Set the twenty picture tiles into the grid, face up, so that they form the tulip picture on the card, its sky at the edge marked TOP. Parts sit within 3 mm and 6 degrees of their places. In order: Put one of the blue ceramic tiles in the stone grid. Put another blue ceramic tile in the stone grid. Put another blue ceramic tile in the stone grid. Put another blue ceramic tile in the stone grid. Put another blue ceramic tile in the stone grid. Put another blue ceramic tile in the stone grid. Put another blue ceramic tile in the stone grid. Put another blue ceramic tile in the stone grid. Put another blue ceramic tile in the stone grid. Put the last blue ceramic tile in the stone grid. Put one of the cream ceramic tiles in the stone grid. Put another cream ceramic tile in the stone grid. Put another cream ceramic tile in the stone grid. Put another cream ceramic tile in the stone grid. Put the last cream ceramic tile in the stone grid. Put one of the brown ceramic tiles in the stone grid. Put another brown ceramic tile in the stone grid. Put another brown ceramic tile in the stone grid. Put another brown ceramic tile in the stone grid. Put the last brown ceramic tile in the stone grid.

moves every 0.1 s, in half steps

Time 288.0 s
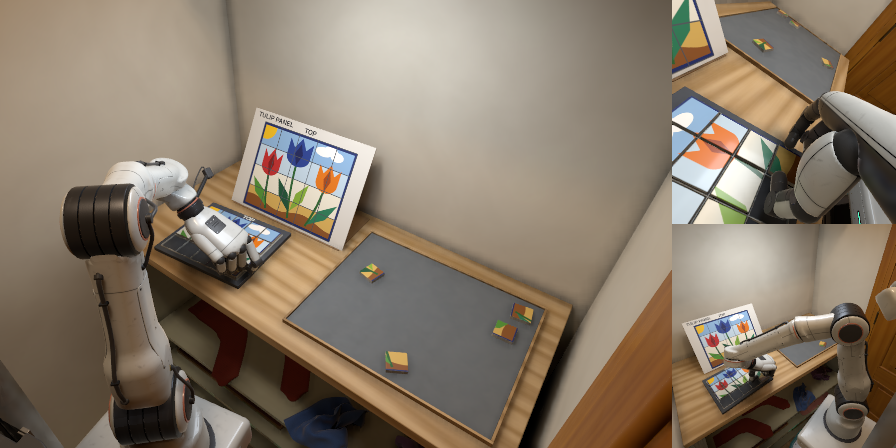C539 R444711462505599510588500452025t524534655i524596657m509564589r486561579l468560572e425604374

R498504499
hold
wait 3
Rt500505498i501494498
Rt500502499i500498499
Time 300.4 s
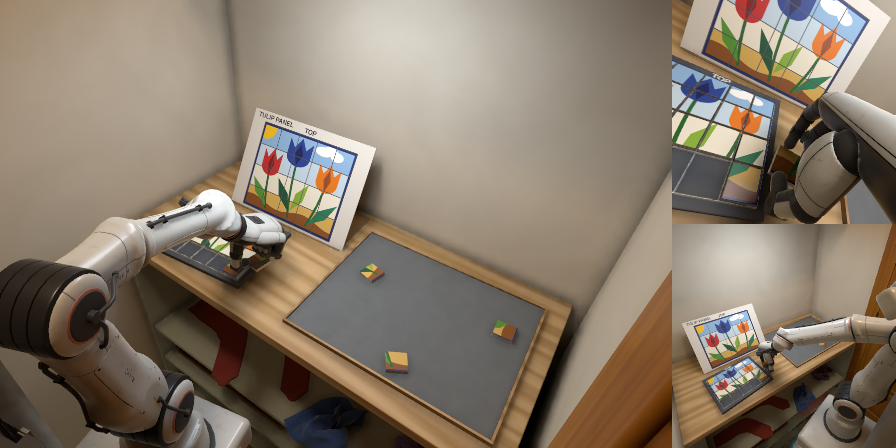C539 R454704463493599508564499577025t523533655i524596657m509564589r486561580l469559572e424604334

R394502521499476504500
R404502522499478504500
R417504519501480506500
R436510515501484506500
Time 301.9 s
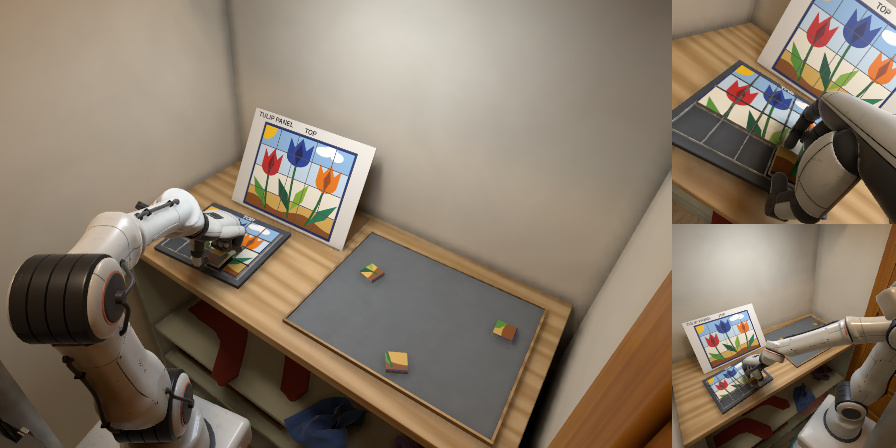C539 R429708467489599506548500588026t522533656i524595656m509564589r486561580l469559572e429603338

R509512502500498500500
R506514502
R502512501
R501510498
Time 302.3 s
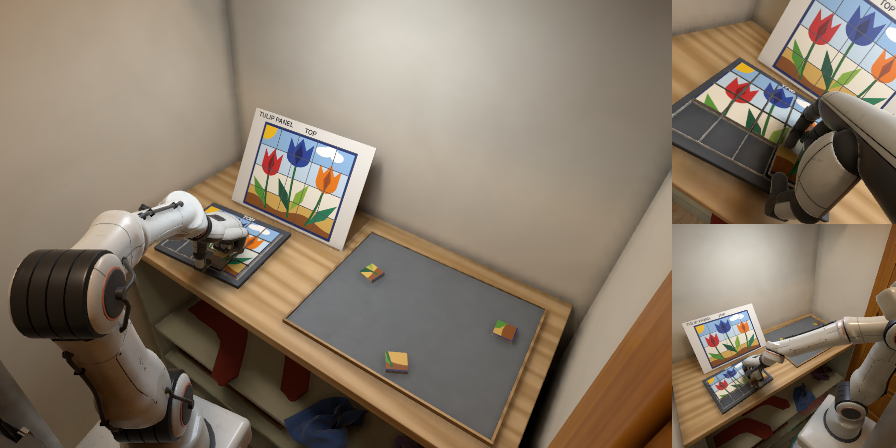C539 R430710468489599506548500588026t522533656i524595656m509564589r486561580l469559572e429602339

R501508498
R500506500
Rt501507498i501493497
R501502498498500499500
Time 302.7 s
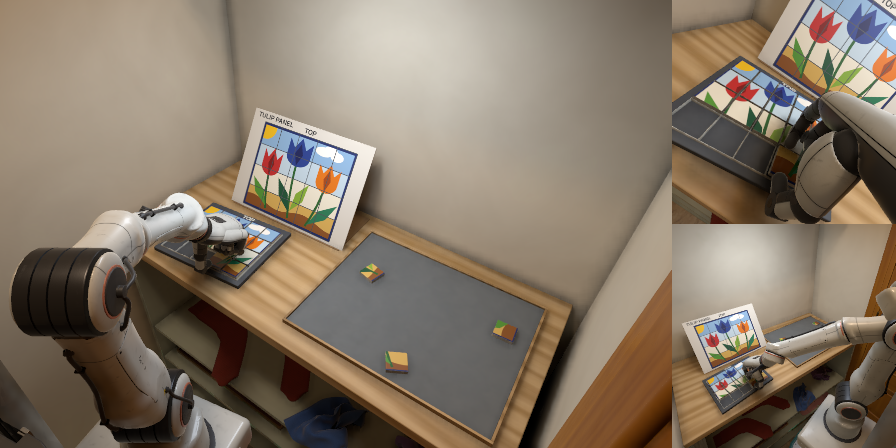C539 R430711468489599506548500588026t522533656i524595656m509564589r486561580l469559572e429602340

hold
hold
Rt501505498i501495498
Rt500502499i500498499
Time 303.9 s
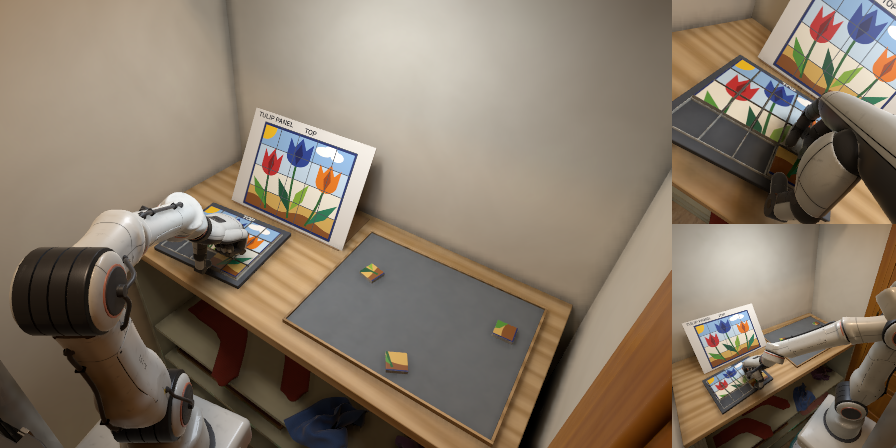C539 R430711468490599505548500588028t523532655i523600656m509563600r486558589l469556581e429602340

Rm500499506r500501505l501499505
Rr500500503
hold
R500500500t500499502i500502502
R500492500t500498502i499503502m500500501r500500501l500500501
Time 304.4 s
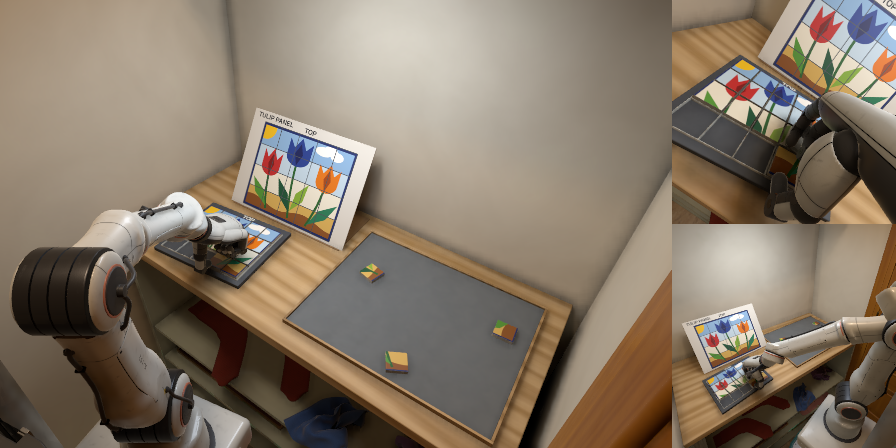C539 R430711468490599505548500588028t523532655i523600657m509562605r486557593l470556584e429602340

R501484498r500500501
R514476499500496500500
R530474499500490500500
R545482496500486500500l501500500
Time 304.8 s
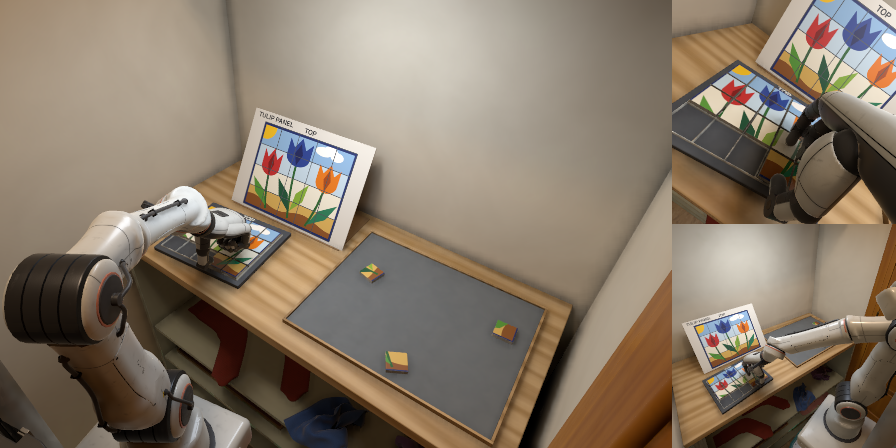C539 R432707468490599505546500589030t523531656i523603658m509562605r486557594l469555585e428603337

R554492495500482500500
R557496498500482500500
R558500496500482500500
R558502496501480498500
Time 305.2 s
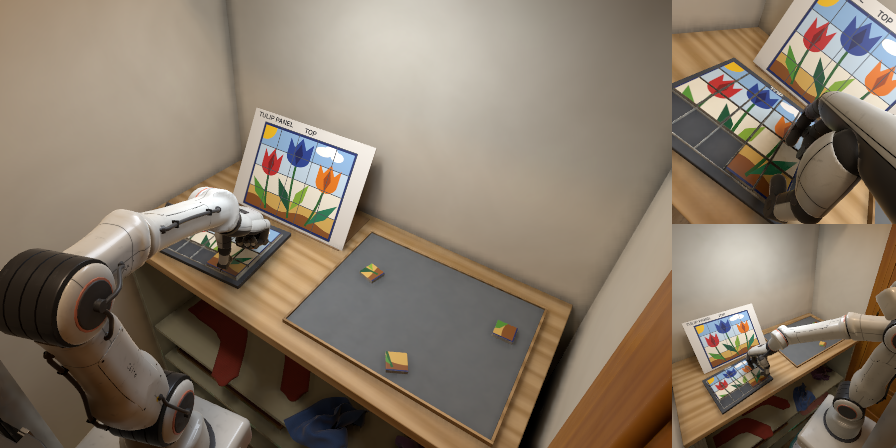C539 R445704467488599503532501595031t523530657i523603658m509562605r486557594l470555585e424603338

R558502496501480498500
R561502496500480500500
R566502495500480500500
R571502496500478497500
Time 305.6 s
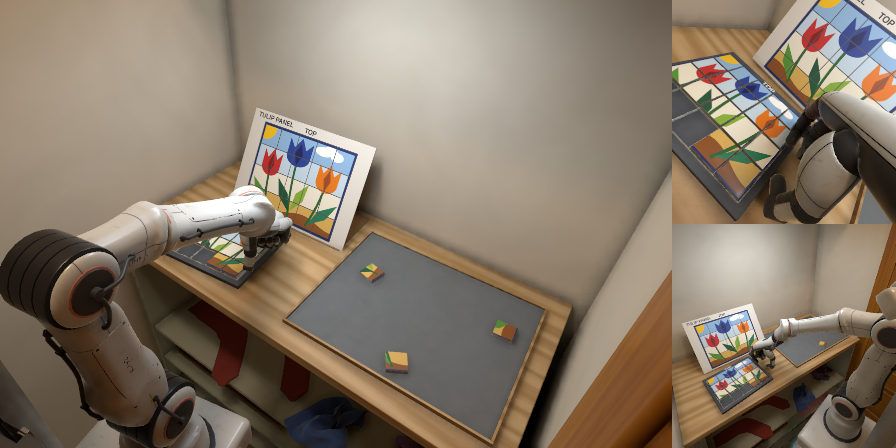C539 R456704466488599502518500598031t523530657i523603658m509562605r486557594l470555585e424602346

R576502496500474497500
R592504493500468500500
R607504493500464500500
R610504492498464499500
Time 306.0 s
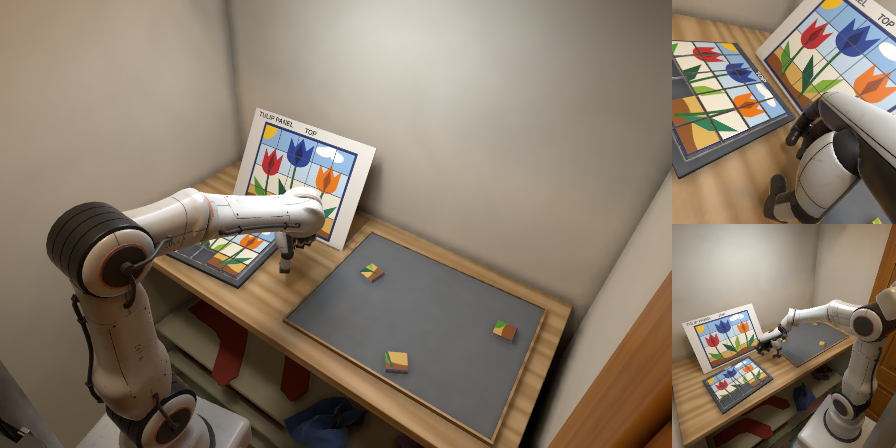C539 R478704465488599500493499600031t523530657i523603658m509562605r486557594l470555585e432601359

R610504492498464499500
R607504493498464499500
R607504493498464499500
R609502494497464500500
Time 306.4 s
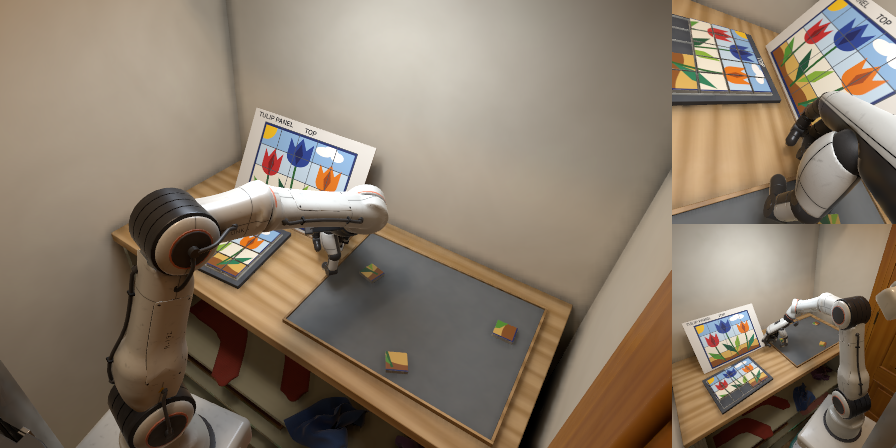C539 R499704464489599497468499595031t523530657i523603658m509562605r486557594l470555585e451607374

R604504493497464500500
R599506494498466499500
R589508493498470499500
R569514495497476500500
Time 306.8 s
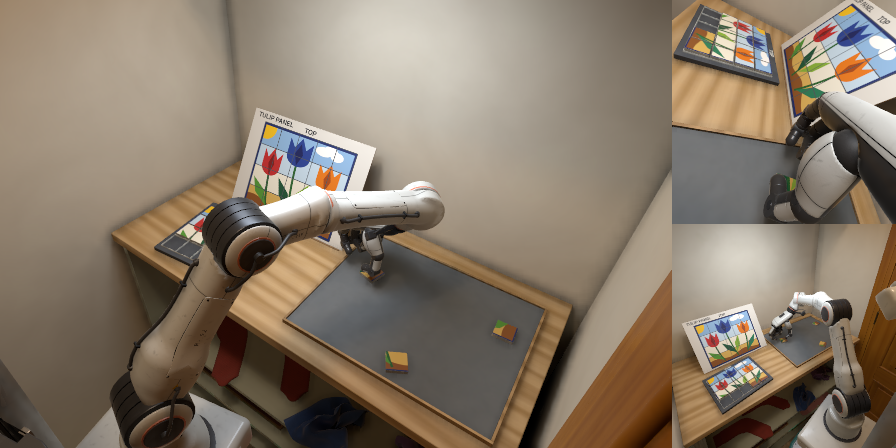C539 R524705462489599494442499582031t523530657i523603658m509562605r486557594l470555585e471618384

R547518497497484497500
R527516499497492497500
R511510499498496499500
R503508500
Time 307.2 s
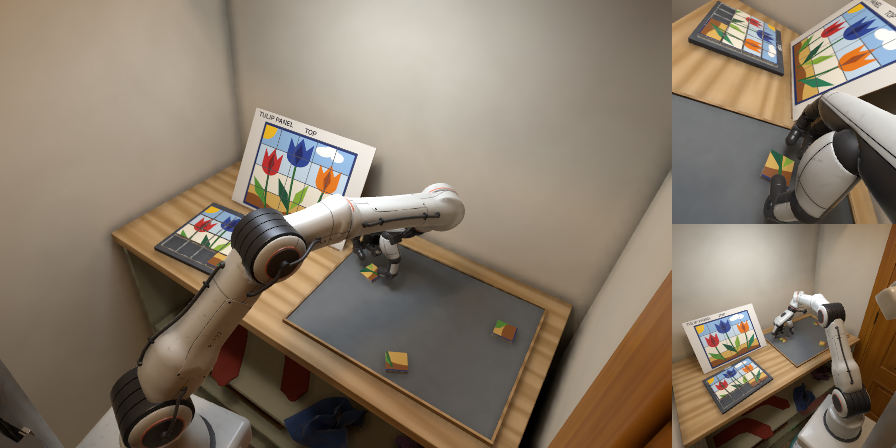C539 R531707462490599492436499577031t523530657i523603658m509562605r486557594l470555585e479625388

hold
hold
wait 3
R498500499
hold
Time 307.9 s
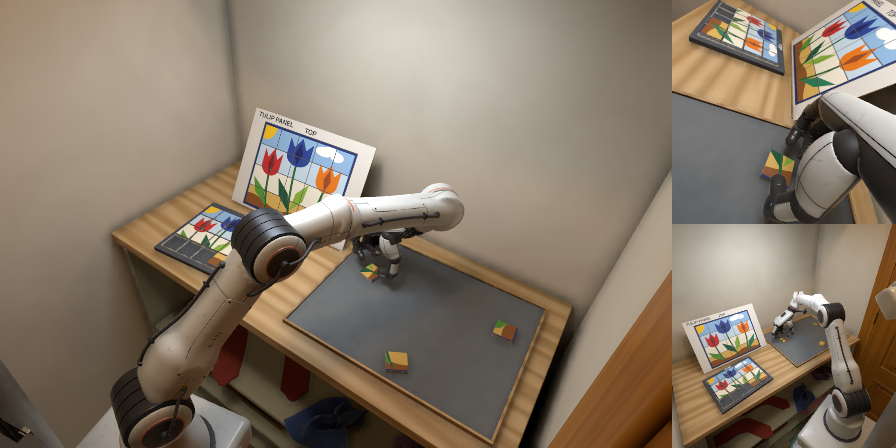C539 R531708462491599492436500577031t523530657i523603658m509562605r486557594l470555585e479625388

hold
R497514495500498500500
R495524493500496500500
R497528495
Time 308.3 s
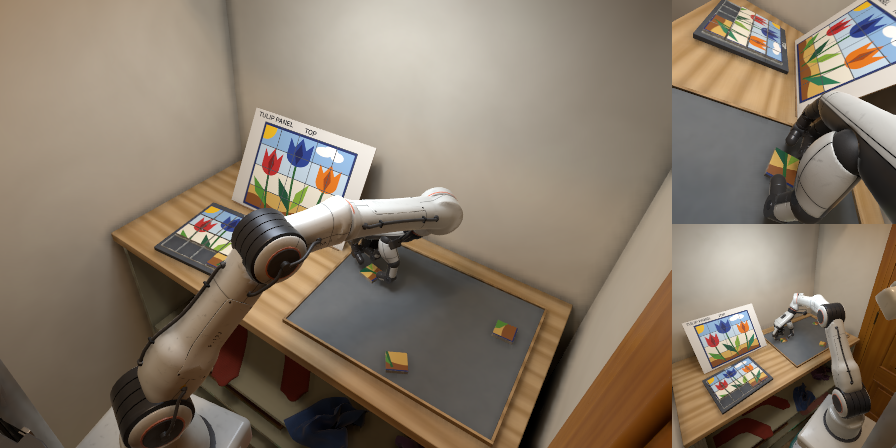C539 R531711461491599492434500576031t523530657i523603658m509562605r486557594l470555585e479625388

R498522496
R500516497
R498510499
hold
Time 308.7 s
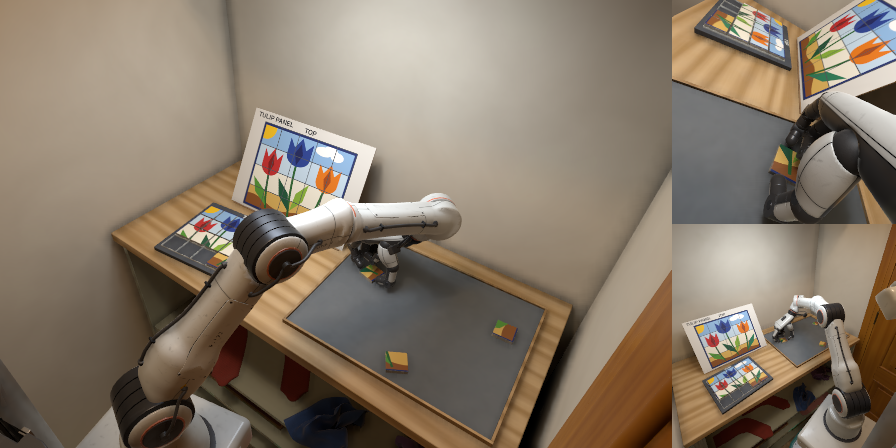C539 R530714461490599492434500575031t523530657i523603658m509562605r486557594l470555585e479626388

hold
hold
Rt501505498i501495498
hold
Ri501495499
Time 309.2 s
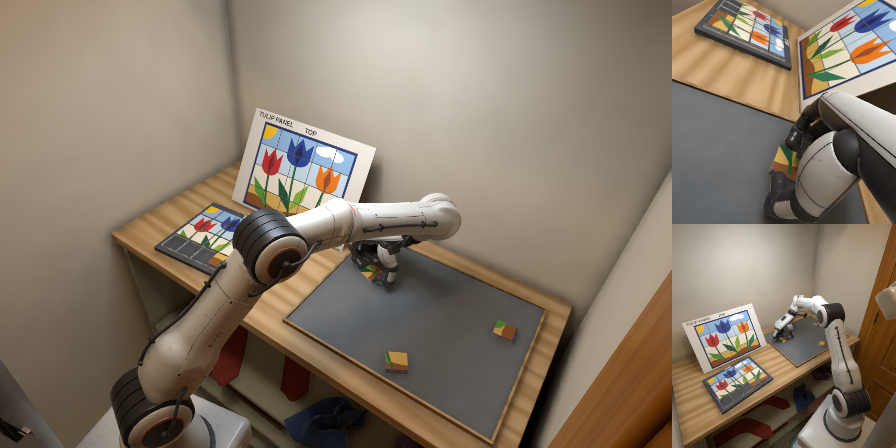C539 R530714461491599492434500575024t524535655i524598656m509562605r486557594l470555585e479626388

Ri501495500
Rt499497501i500499500
Rt499499501i500499499m500500499r500500499l500500499
Rt500502500i500498498m500500496r500500497l500501497
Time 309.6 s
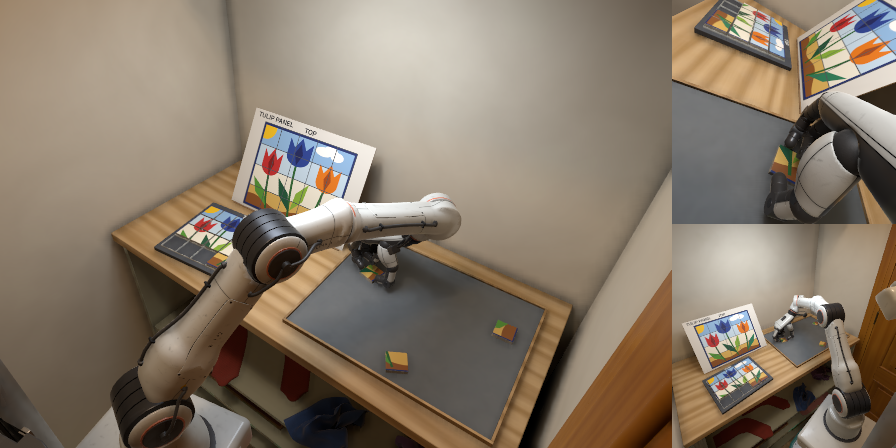C539 R530714461491599492434500575025t523533656i524597656m509562605r486557593l470555585e479626388

Rt501505498i501495499m500499495r500500496l501500496
R500498500m500500495r500500496l501501496
R500488500i501494499m500500495r500500496l501501496
R493480499500502500500t500506498i501493498m500500496r500500496l500501497
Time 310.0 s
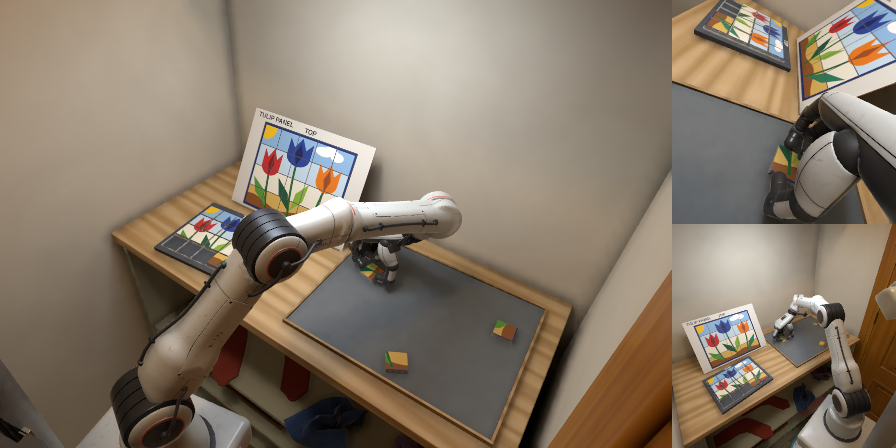C539 R531712461491599492435500576024t524533655i524596657m509562598r486557588l470557579e479626388

R479472501500506500500t500507498m500500496r500501496l500501497
R458470504500512500500i501493498m500500496r500501496l500501497
R438470506500518500500m500500496r499501496l500501497
R420478509500524500500m500501496r499501496l500501497
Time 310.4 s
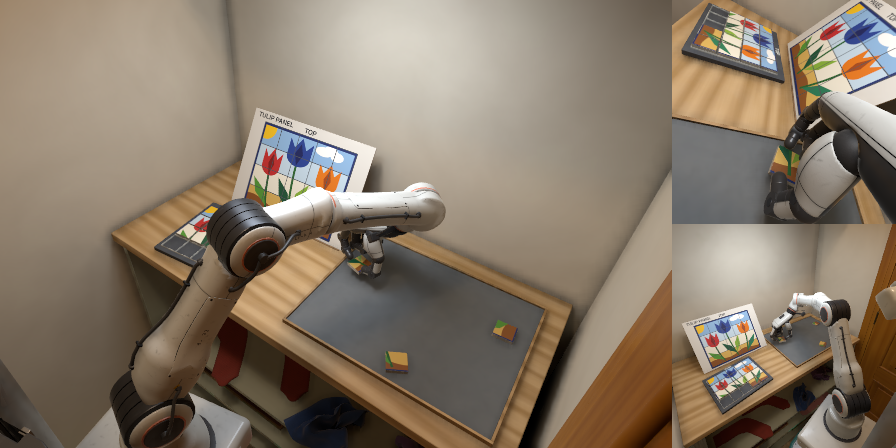C539 R522706462490599493442500581024t524533655i524596657m509561593r486558583l469558575e471618384

R403486511500530500500
R392492512501534498500m500502498r500502498l500501498
R392496512503532500500
R393500510502532501500
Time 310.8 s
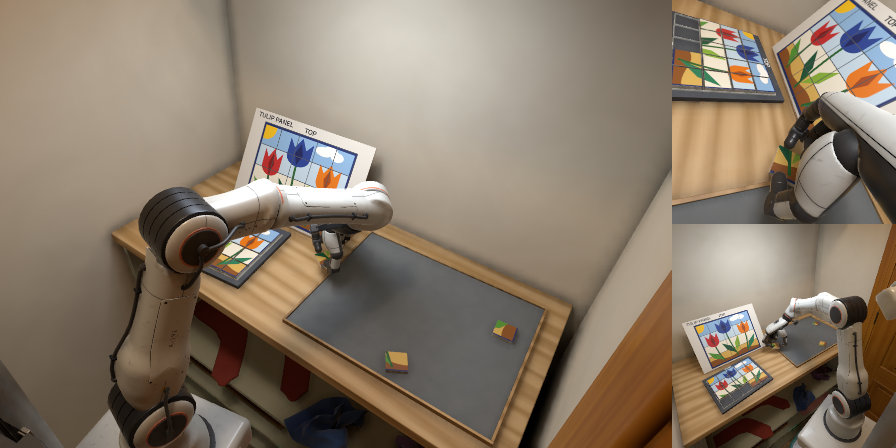C539 R497704465489599495466501594025t524533655i524596657m509564590r486560580l469559573e451607374

R390500510502534501500i501492497m500501499r500501499
R390500510503534500500
R389500512503534500500
R390500513503532500500
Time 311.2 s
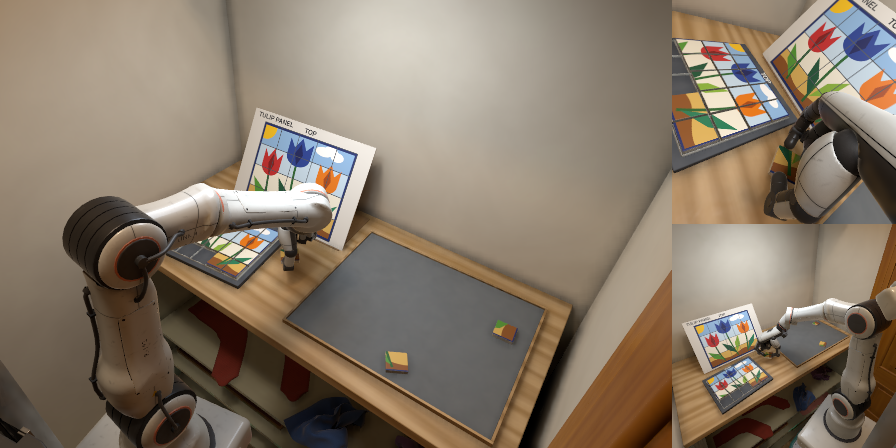C539 R473705467488599498491501600026t524533655i524595657m509564589r486561580l469559572e433602361

R395500511502532501500
R401500509502530501500
R416498508503524500500
R426500508502522501500
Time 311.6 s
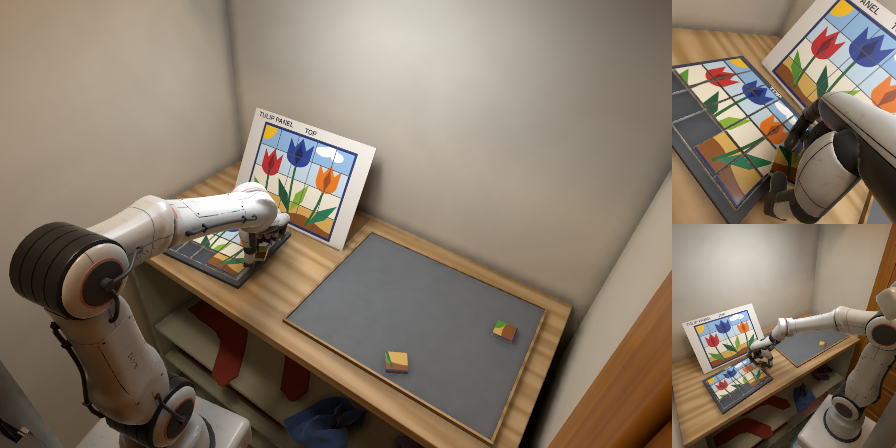C539 R453704469488599501513500599026t524533655i524595657m509564589r486561580l469559572e425601348

R431500508502520501500
R434502508502518501500
R440500507502518501500
R441502506500518503500
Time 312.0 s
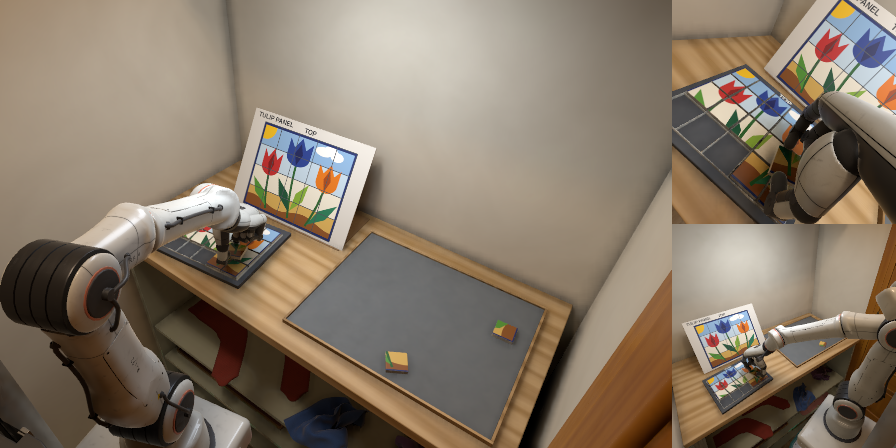C539 R439705471489599503527500596026t524533655i524595657m509564589r486561580l469559572e426602341

R441500506500518503500
R440502507499518502500
R440502507499518502500
R442506507500516503500
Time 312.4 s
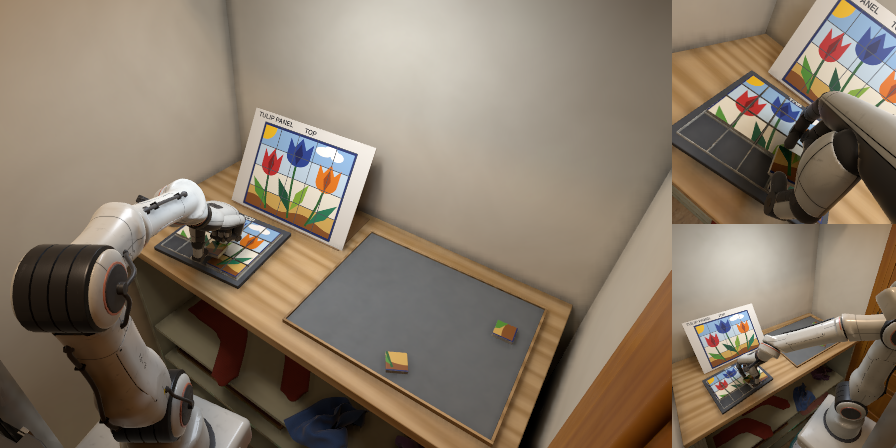C539 R426705472489599505540500592026t524533655i524595657m509564589r486561580l469559572e428602341

R448512506502516501500
R459516505500512500500
R473514504499508502500
R489510501
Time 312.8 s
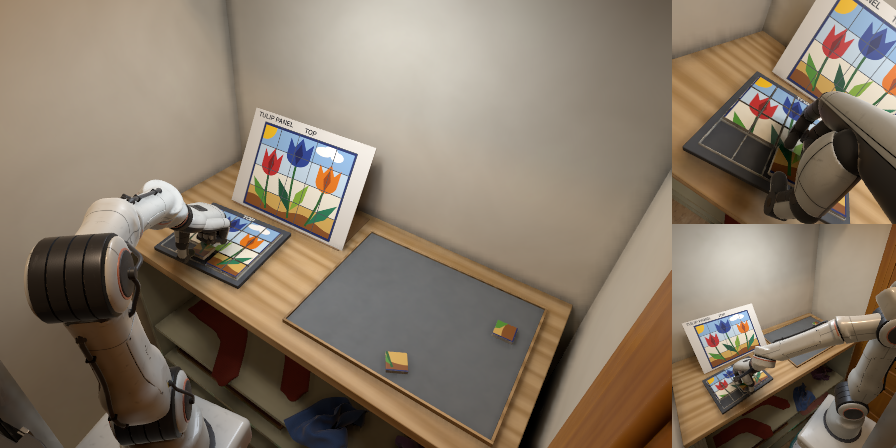C539 R418707473489599506548500588026t524533655i524595657m509564589r486561580l469559572e430602345

hold
hold
hold
R500502500
R500502500500502500500
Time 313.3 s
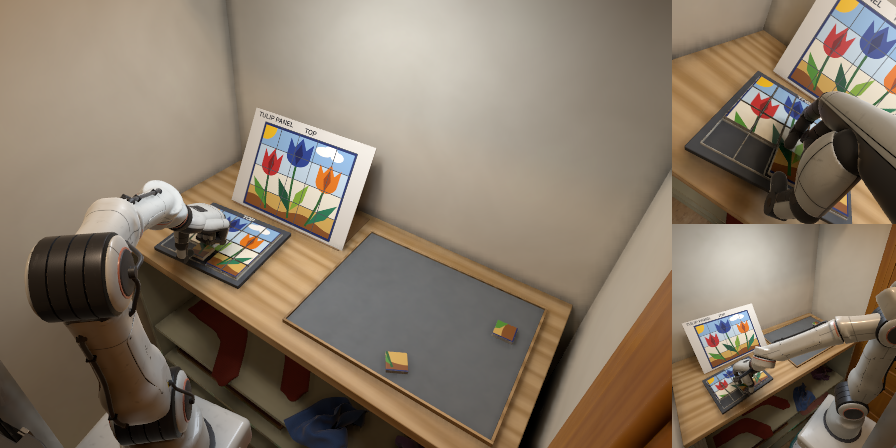C539 R418707473489599505547500588026t524533655i524595657m509564589r486561580l469559572e430602345

R503508500
R506512502500502500500
R506516502
R502514501
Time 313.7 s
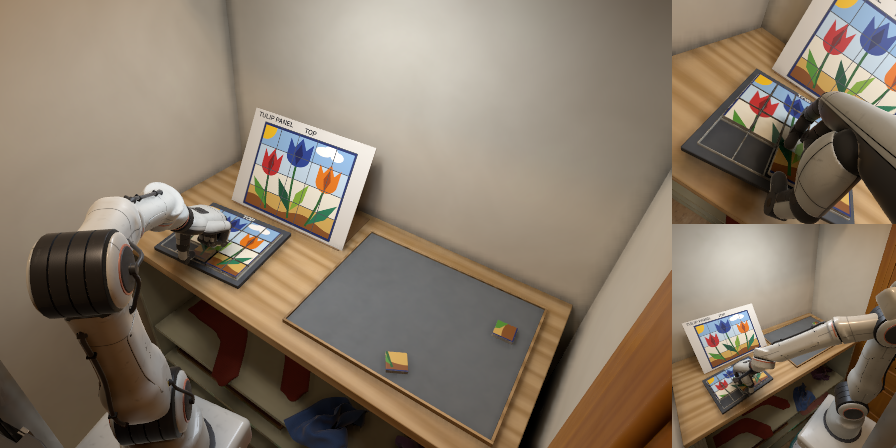C539 R418709474489599505549501587026t524533655i524595657m509564589r486561580l469559572e429601347

R500510500501500498500
R500506500
R501504498
hold
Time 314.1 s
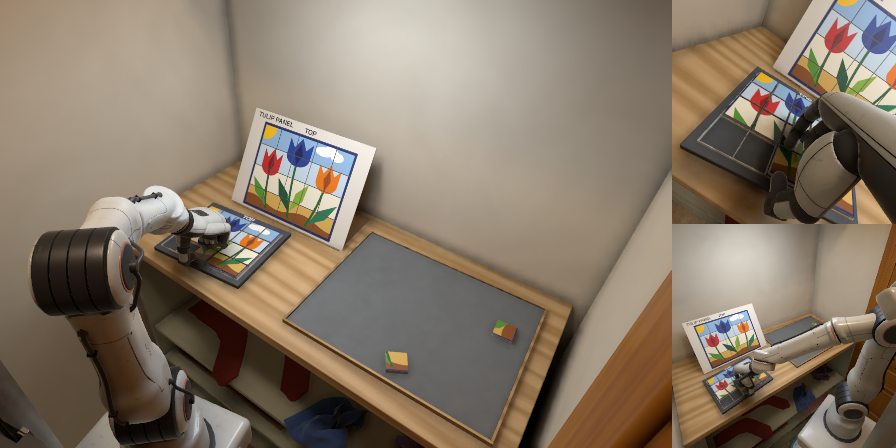C539 R418711474490599506549500587026t524533655i524595657m509564589r486561580l469559572e429601347

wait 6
Rt500503499i501496498
Rt500499500i500499500
Ri500501500
Rt500498500i500502500
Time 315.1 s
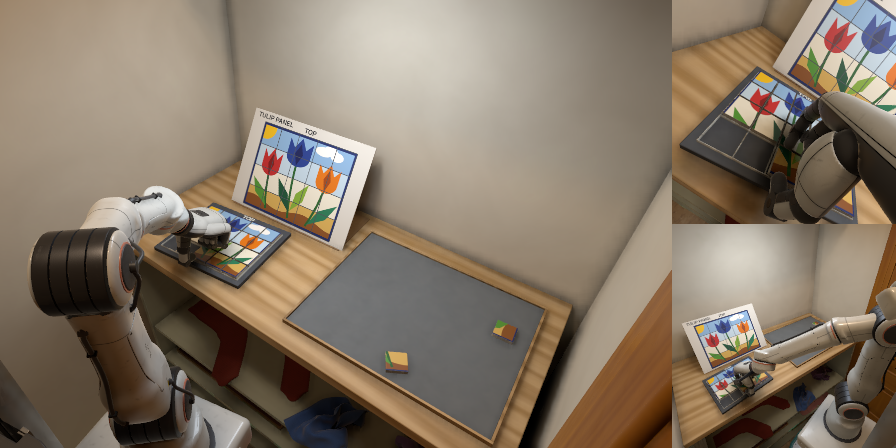C539 R419711474490599506549500587026t523533655i524595657m509564589r486561580l469559572e429601347

Rt500497500i500504500
Rt500498500
Rt499500500i499502500
Rt500501500
hold
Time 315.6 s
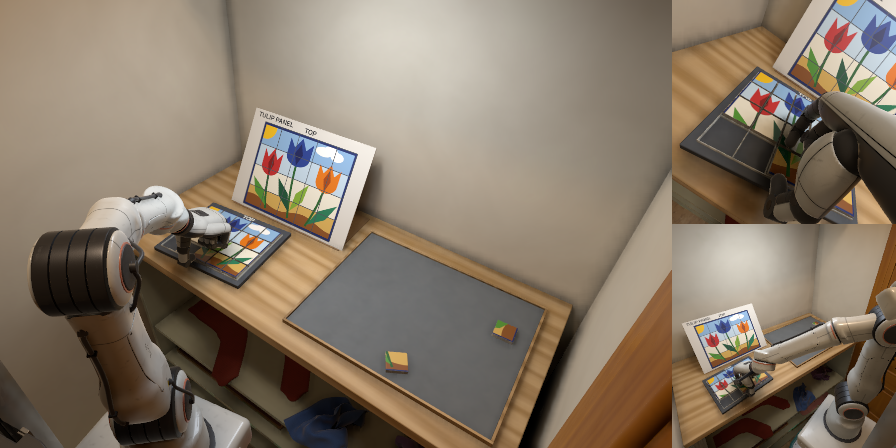C539 R419711474490599506549500587030t523531655i524599657m509564589r486561580l469559572e429601347

hold
R501494498t500498502i499505502m500499503r500499502l500499502
R504484498i499506503m500498509r500499505l501497504
R512476492t499499501i499503501m500497511r500498505l501497508
R524474484500498500500t500501500m500499510r500498509l500499505
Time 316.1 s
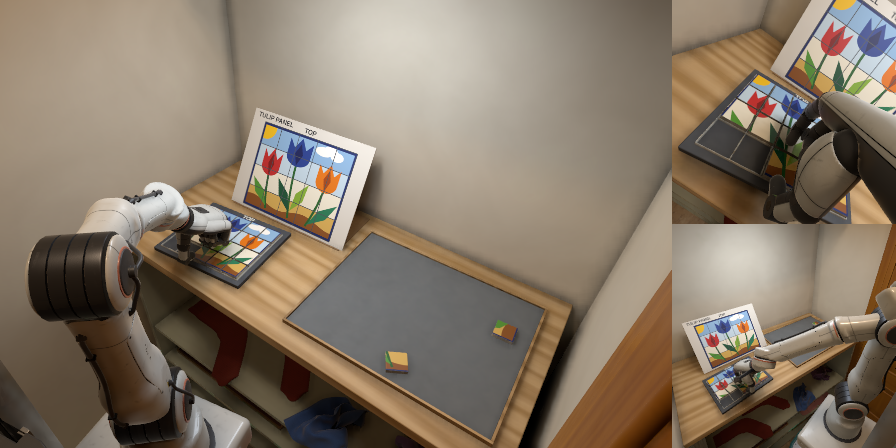C539 R420708473490599506549500587033t523529657i522604659m509562598r486559584l469556577e430602345

R541480472500496500500m500500507l500499503
R559490463500494500500i500499500r500499506l501500502
R576498452500492500500m500500502l501500502
R584502445498492499500m500500501r500500503l501500502
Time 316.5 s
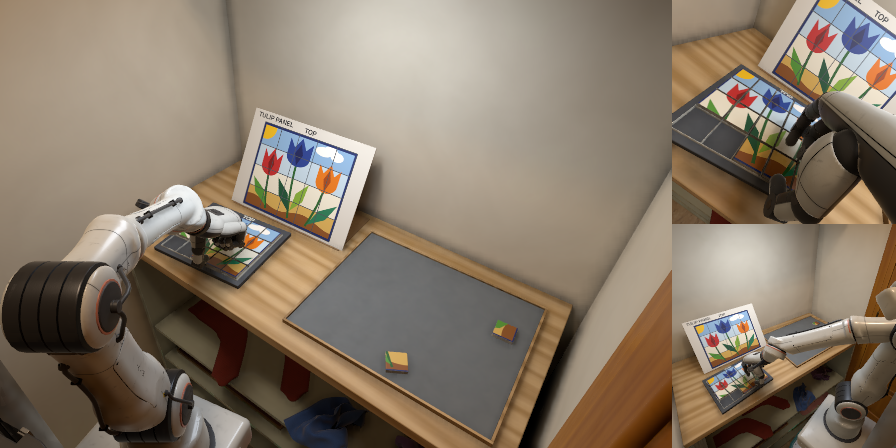C539 R432704465489599506544500590031t523530657i523603658m509562605r486557592l470556581e428604333

R584502445498492499500l500500503
R580502447498492499500
R577502447498492499500l500500502
R575502450498492499500
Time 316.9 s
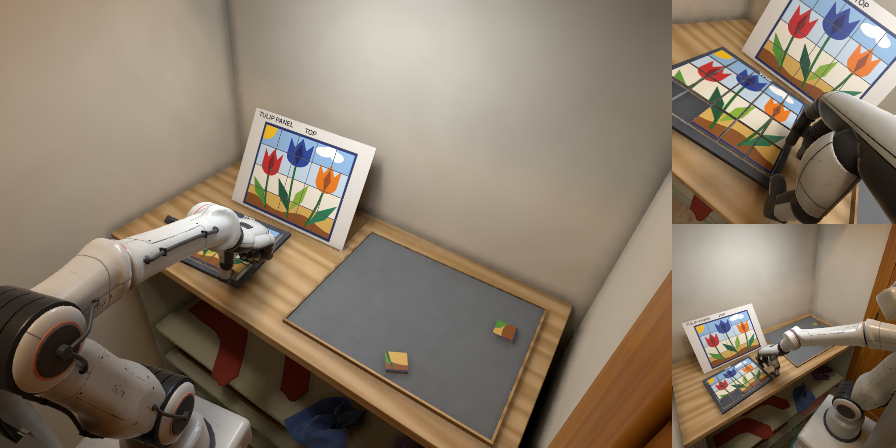C539 R449704454488599505539500592031t523530657i523602658m509562605r486557594l469556584e418607325

R576502452498492496500
R579502449497492497500
R582504445497492497500
R586504444498492499500
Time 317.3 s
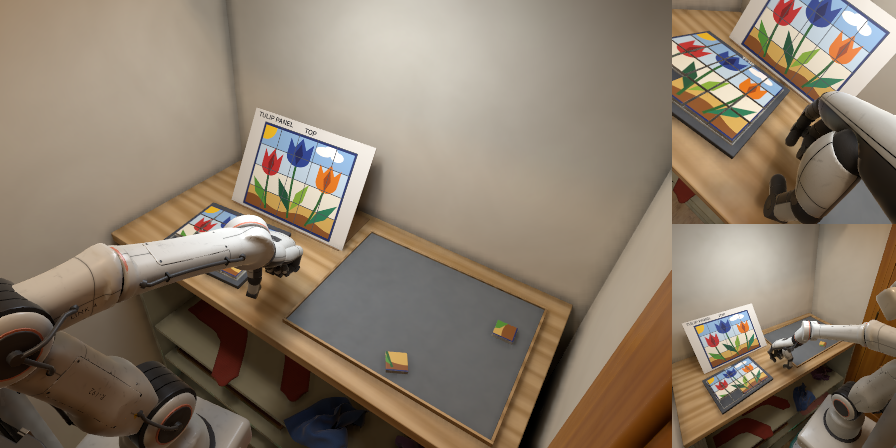C539 R467704442488599505533499594031t523530657i523602659m509562605r486557594l469556585e409607329

R587504442498490499500
R590504442497490497500
R590506442496490499500
R591506440496490499500
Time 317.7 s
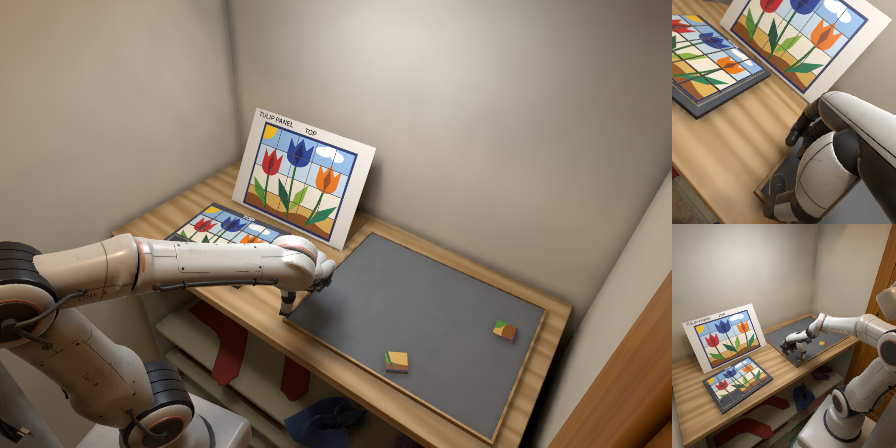C539 R483704432488599505527498596031t523530657i523602659m509562605r486557594l469556585e409604342

R591506440496490499500
R588504441496492499500
R588504441494490501500
R587504442494490501500
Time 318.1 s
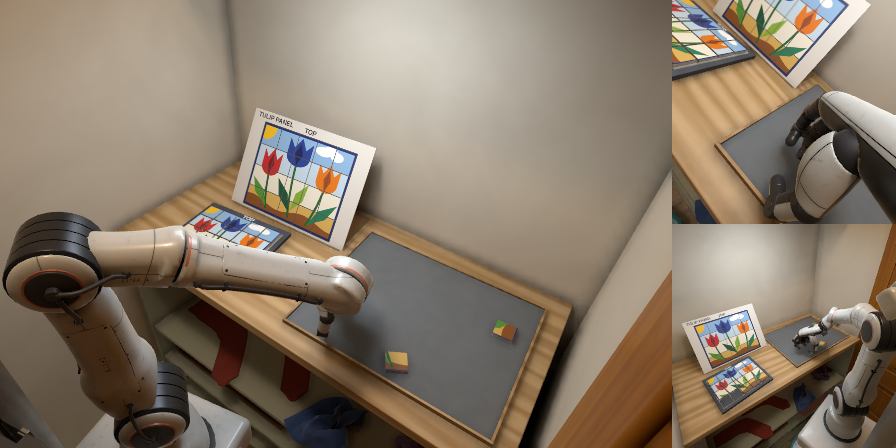C539 R506704417488599504520498598031t523530657i523602659m509562605r486557594l469556585e421601352

R588506441496490499500
R588506441496490499500
R587506442496490499500
R583506447497492500500
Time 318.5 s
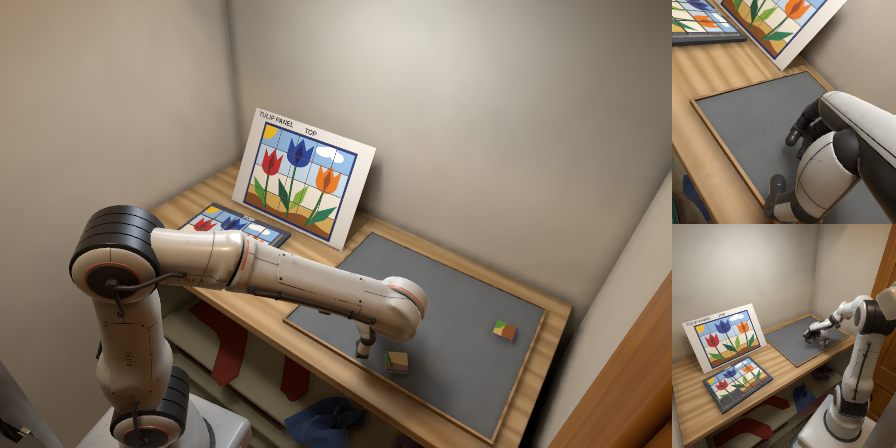C539 R525704404488599503512499599031t523530657i523602659m509562605r486557594l469556585e439602356

R574508452497492500500
R557512462
R541516472497496500500
R526518485
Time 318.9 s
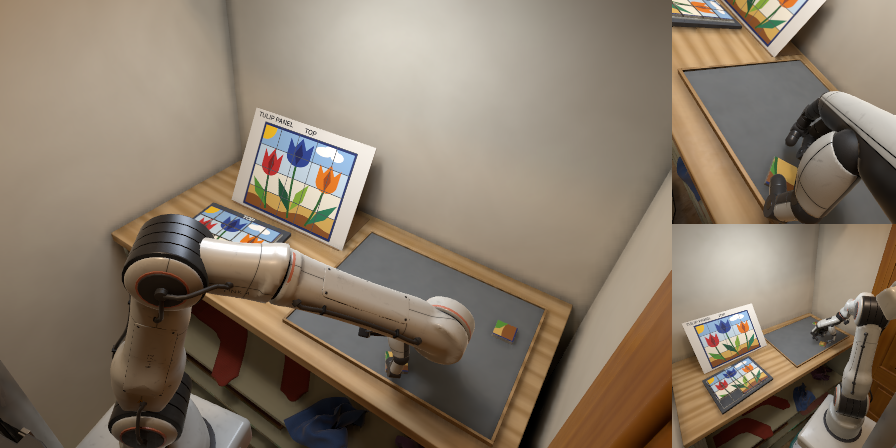C539 R539706395487599502508499600031t523530657i523602659m509562605r486557594l469556585e453605355

R515514492498498499500
R505508497
hold
R497502500
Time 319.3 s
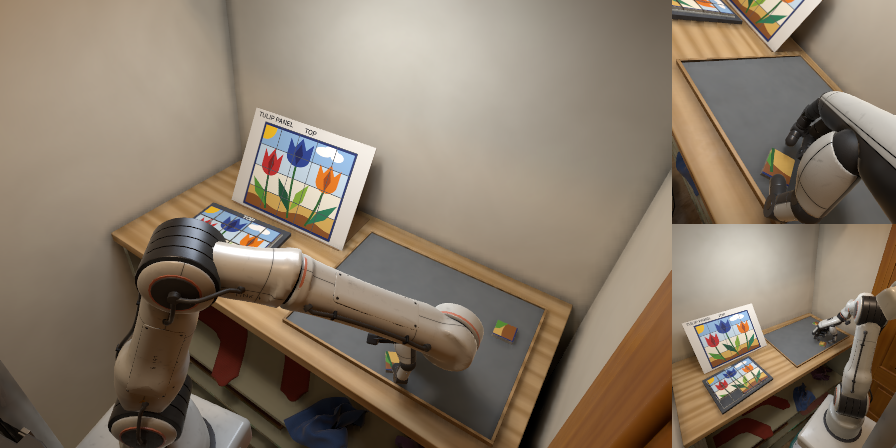C539 R541708394488599501507499600031t523530657i523602659m509562605r486557594l469556585e456606355

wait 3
R499502502
hold
hold
R497504500
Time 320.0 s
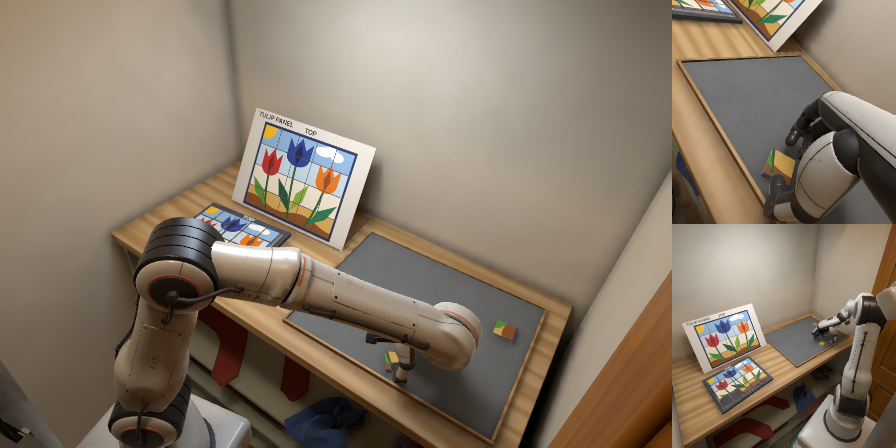C539 R540708394488599501507500600031t523530657i523602659m509562605r486557594l469556585e456606355

R496514502
R496524502
R497526500
R497522500
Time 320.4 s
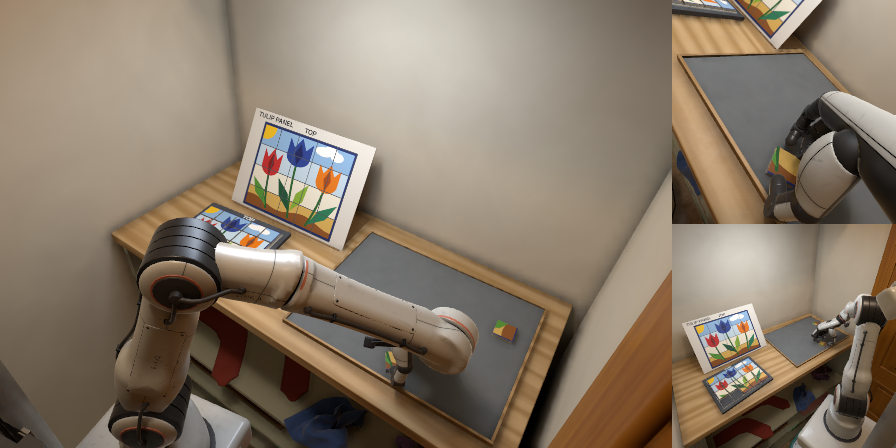C539 R540712395488599501507500600031t523530657i523602659m509562605r486557594l469556585e457606355

R499516502
R500510500
hold
R498504499
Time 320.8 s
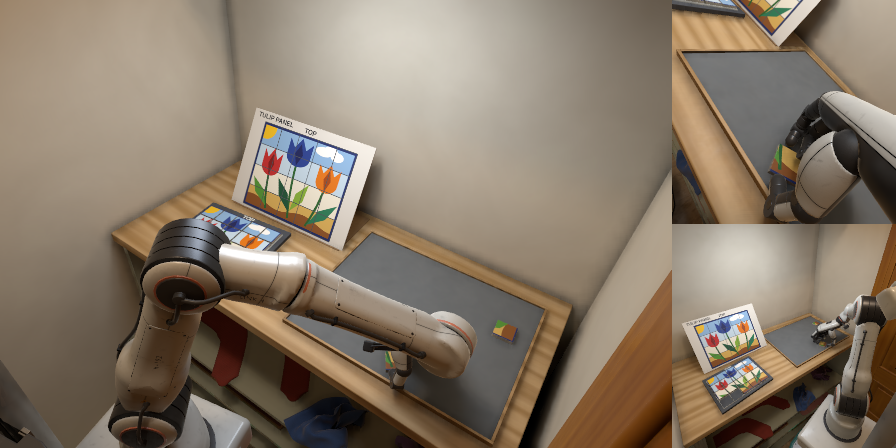C539 R540714395488599501507500600031t523530657i523602659m509562605r486557594l469556585e457606356

hold
hold
Rt501503498i501497498
Rt501505498i501495498
hold
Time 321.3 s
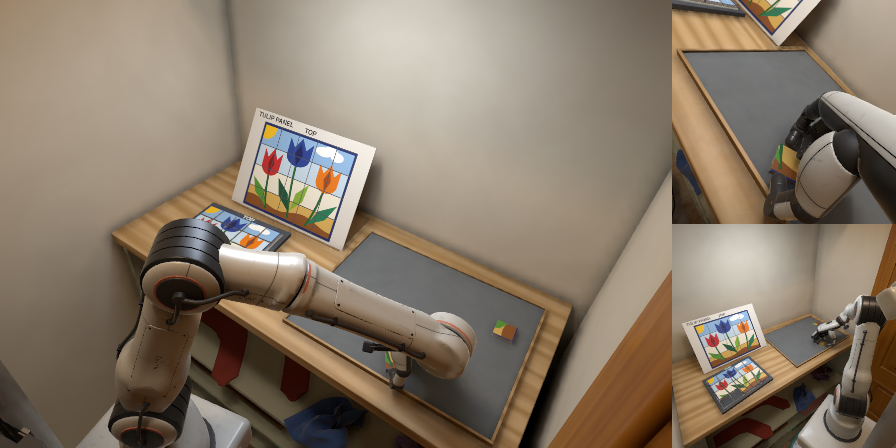C539 R540714395488599501507500600027t524533655i524600657m509562605r486557594l469556585e457606355

Ri500496499
Rt499498501i500499499
Rt499500501i500497499m500500499r500500498l501500499
R500500500t500502500i501497499m500500496r500500496l501500496
R500492500t501505498i501495499m500500495r500500496
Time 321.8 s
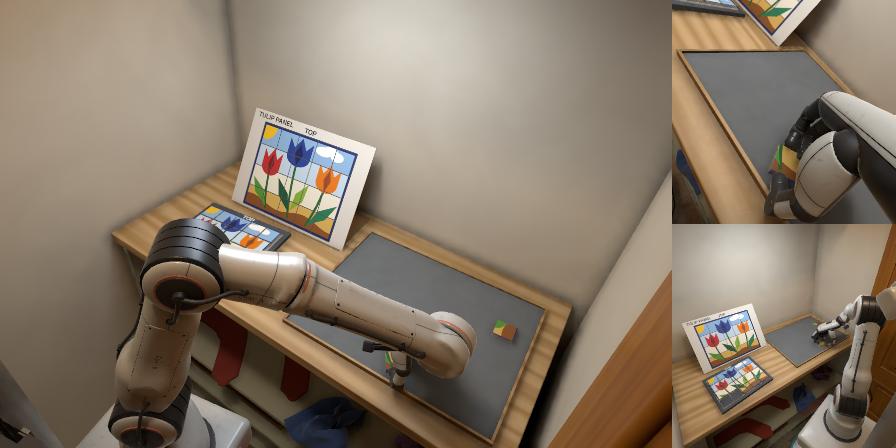C539 R540714395488599501507500600024t523534656i524596656m509562602r486557591l470556582e457606355

R497484500m500500495r500500496l500500496
R488476508i500495499m500500496r500500496l500501497
R476472516t500505498m500500496r500500496l500501497
R457472527500504500500t500506498i501494499m500500496r499501496l501501497
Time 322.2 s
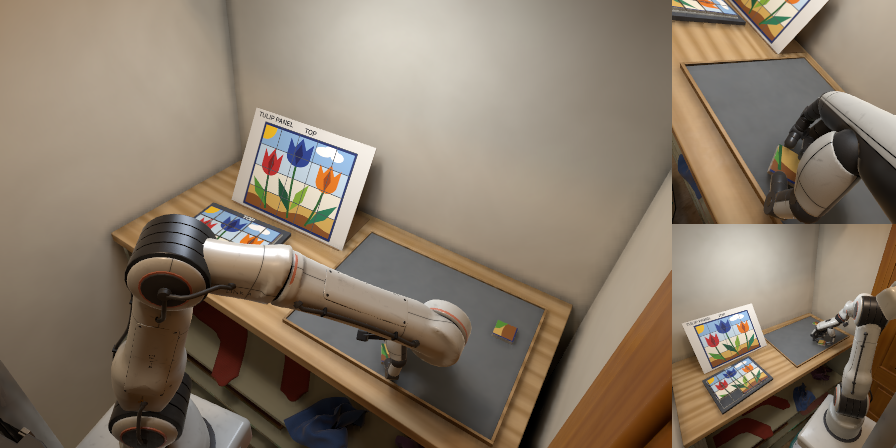C539 R536708397488599501508500600024t524534655i524596657m509562597r486557586l470557578e453605356

R441476537500506500500t500507498i501493498m500500496r499501496l501501497
R426482548500506500500m500500496r500501496l500501497
R414490556500508500500m500500496r500501497l500501497
R410496558500508500500
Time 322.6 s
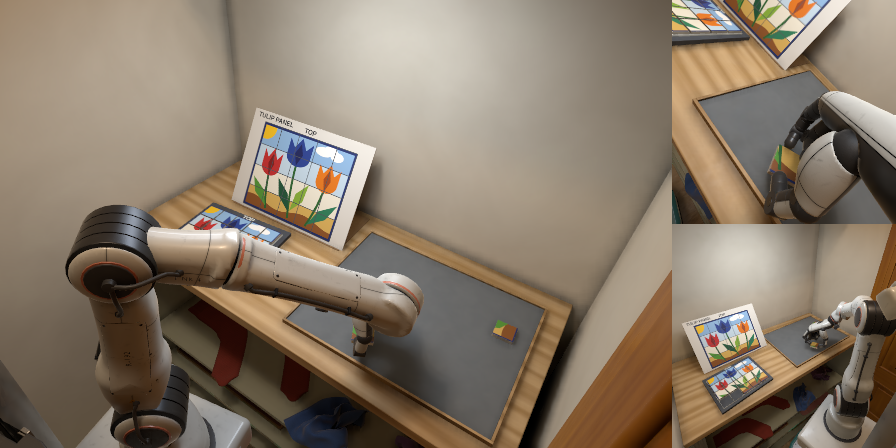C539 R519705408489599501514501599024t524534655i524596657m509562592r486558582l469558574e436602355

R410500558502508501500t501507498m500501497r499502498l500501498
R412502557502508501500
R407502558502508501500
R412500557502508501500m500501499r500502499
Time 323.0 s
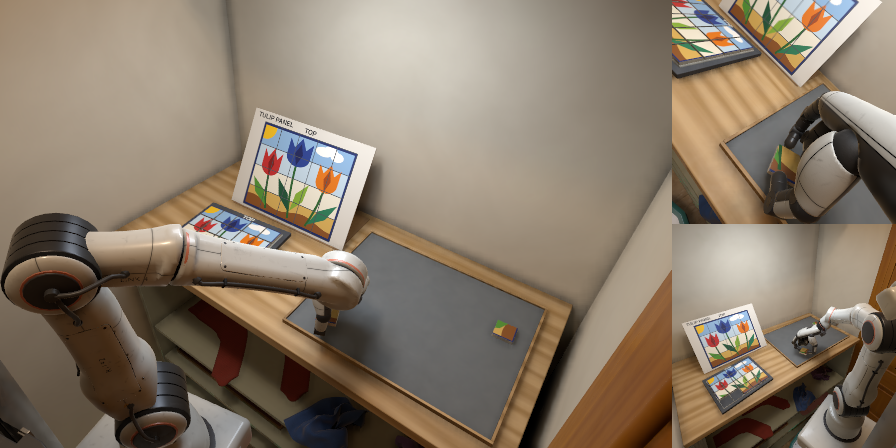C539 R502705419488599501519501598024t524534655i524596657m509563589r485560580l469559573e419602351

R410500558504508501500
R410500558504508501500
R407500558502508501500
R410500558502508501500
